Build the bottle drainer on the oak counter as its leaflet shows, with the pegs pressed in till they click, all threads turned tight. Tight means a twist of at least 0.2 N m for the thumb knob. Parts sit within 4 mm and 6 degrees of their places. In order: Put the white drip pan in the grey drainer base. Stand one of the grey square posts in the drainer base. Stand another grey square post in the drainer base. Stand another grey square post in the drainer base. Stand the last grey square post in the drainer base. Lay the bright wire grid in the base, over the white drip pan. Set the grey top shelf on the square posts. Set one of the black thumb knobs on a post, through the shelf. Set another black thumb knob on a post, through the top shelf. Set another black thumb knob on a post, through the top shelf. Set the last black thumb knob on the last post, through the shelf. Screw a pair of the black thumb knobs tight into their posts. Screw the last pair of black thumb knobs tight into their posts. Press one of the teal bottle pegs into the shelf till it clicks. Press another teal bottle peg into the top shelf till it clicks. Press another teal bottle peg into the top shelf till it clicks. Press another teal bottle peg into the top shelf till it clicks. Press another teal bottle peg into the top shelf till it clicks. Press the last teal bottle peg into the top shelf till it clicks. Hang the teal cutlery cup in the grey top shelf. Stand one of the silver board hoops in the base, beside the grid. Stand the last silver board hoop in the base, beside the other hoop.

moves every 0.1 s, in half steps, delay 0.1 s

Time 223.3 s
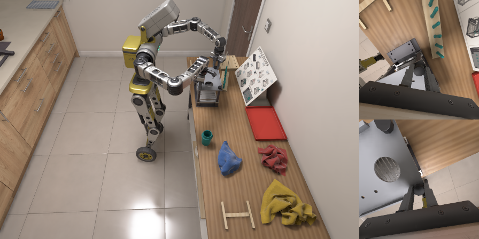C549 R546766553500600500473500404026e503713495 L580766611500600500571500430026e539709670

R500500500500604500500 L501500499500598500500
R500500500500606500500 L501500499500600500500e499504501
R500500500500606500500 L500500500499600499500
R500500500500604500500 L500500500499598499500
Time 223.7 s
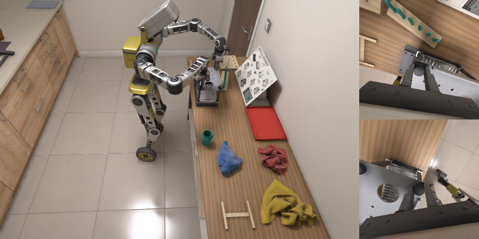C549 R546766553500600500413500450026e502712495 L580766611499600500506500400026e539710670

R500500500500604500500 L500500500500598500500e500502500
R500500500500598500510 L501500499500592500510
R500500500500562500507 L501500499500558500508
L500500500
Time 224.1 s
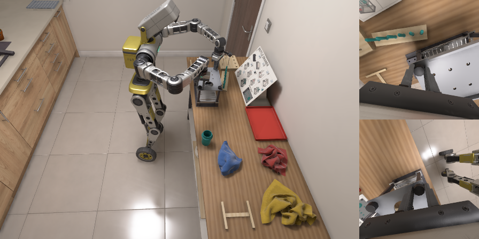C549 R546766553500600500403500524036e502711495 L580766611500600500439500421030e539711670

R500500500500504500500
R500500500500494500500 L500500500500494500500
R500500500500456500500 L500500500500460500500
R500500500500416500500 L500500500500422500500e497492503
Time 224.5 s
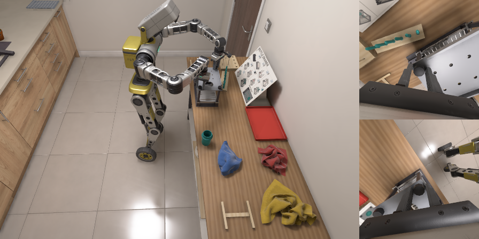C549 R546766553500600500405500532033e502711495 L580766611500600500433500426034e539711670

R500500500500400500500 L500500500500404500500
R500500500500396500500e499498499 L500500500500402500500
R500502500499396501500 L500500500500402500500
R500500500500396500500 L500500500500402500500e497492503
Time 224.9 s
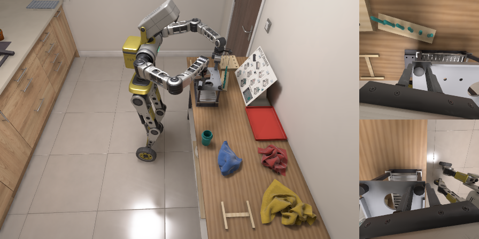C549 R546766553500600500410500456033e503711495 L580766611500600500500500400034e539710670

R500500500500396500500 L500500500500402500500
R500500500500394500500 L500500500500402500500
R500500500500394500500 L500500500500402500500e500492497
R500500500500396500500 L501500501500402500500
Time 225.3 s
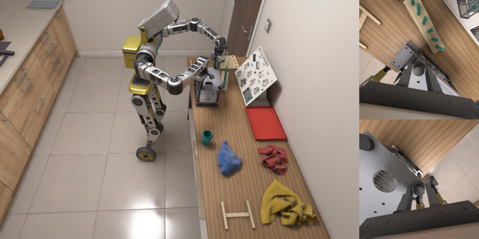C549 R546766553500600500467500406033e503713495 L580766611500600500566500425034e538709670

R500500500500396500500 L500498500500402500500
R500500500499396501500 L500500500500402500500
R500500500499396501500 L500502500500402500500e499490499
R500500500501396501500 L500502500500402500500
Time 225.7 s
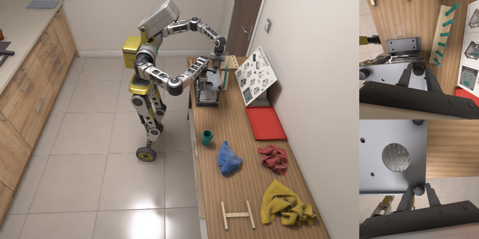C549 R546766553500600499542499409033e503714495 L580766611500600500599500488034e538708670

R500500500501396501500e499498499 L499498499500402500500
R501500499500396500500 L500500500500402500500
R500500500500394500500 L500500500500402500500e499492499
R500500500500394500500 L500500500500400500500
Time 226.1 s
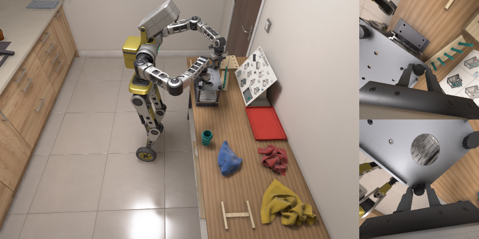C549 R546766552500600500589500455033e503714495 L580766611500600500587500550034e538707669

R500500500500396500500 L500498500500400500500
R500500500500396500500 L500500500500402500500e497490500
R500500500500396503500 L500500500500402500500
R500500500500396503500 L500500500500402500500
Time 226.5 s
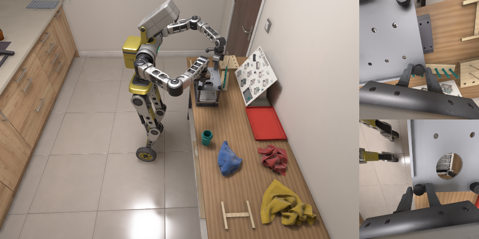C549 R546766553500600500595500531033e503715495 L580766611500600500531500595034e538705669

R500500500500396500500 L500500500499402501500e499488496
R500500500500396500500 L500500500500402500500
R500500500500394500500 L500498500500402500500
R500500500500394500500 L500500500500402500500
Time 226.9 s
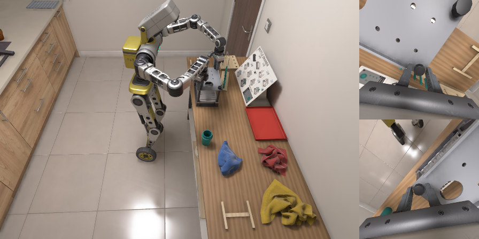C549 R546766552500600500537500593033e503716495 L580766611500600500452500588034e538702668

R500500500500396500500e499496499 L501500501500402500500e497488497
R500500500500404500500 L500500500500408500500
R500500500500438500500 L500500500500442500500
L500502500500478500500
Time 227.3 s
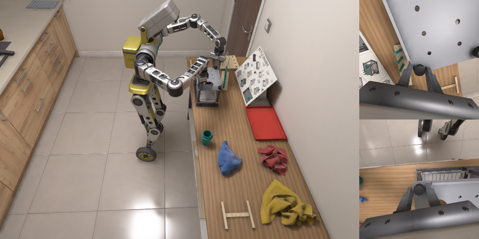C549 R546766552500600500467500594033e503716495 L580766611500600500407500538034e537701668

hold
R500500500500500500467 L499500499500502500466
hold
hold
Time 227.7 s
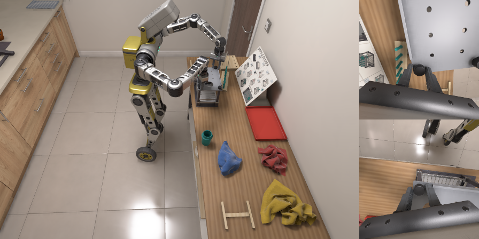C549 R546766553500600500463500593033e503716495 L580766611500600500406500534026e537701668

hold
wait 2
R500500500500546500500 L500500500500542500500
R500500500500592500500 L500500500500584500500
R500500500500610500500 L500500500500602500500e500508506
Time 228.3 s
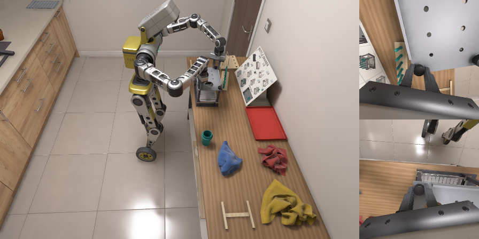C549 R546766552500600500475500597026e503716495 L580766611500600500411500545026e537701668

R500500500500610500500 L500500500500602500500
R500500500500610500500 L500500500500602500500
R500500500500610500500e500492500 L500500500500604500500e501506501
R500500500500610500500 L500500500500604500500
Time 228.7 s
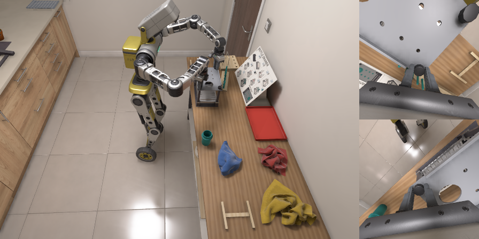C549 R546766552500600500561500579026e503716495 L580766611500600500475500597026e538704669

R500500500500610500500 L500500500500604500500
R500500500499610499500 L500500500500602500500e501508501
R500500500499610499500 L500500500500602500500
R500500500499610499500 L500500500500604500500
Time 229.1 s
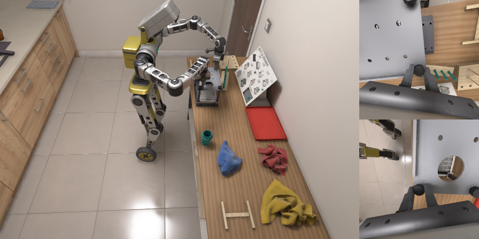C549 R546766552499600500598501520026e503715495 L580766611500600500541500591026e538705669

R500500500501612499500e499492499 L501500501500604500500e501504499
R500500500500612497500 L501500501500602500500
R500500500499610499500 L500500500501602499500
R500500500499610499500 L500500500501604499500
